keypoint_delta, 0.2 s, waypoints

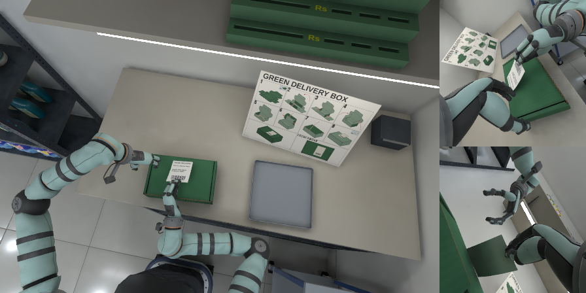R -142 871 182, 26 35 90, -27 -87 42, 0, tips 13 39 103, 17 46 105, 3 43 105. L -252 854 235, -16 99 -5, -96 -16 -23, 53, tips 13 -7 105, 18 -72 105, 4 -72 105. Base. Camera 1861, 1 94 34, 100 -1 0

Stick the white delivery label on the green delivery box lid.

R499518489501505498498497502t498529481i499475484m501488493 L502502500495498500504500502t500500500i500500500m500501500 B500500500
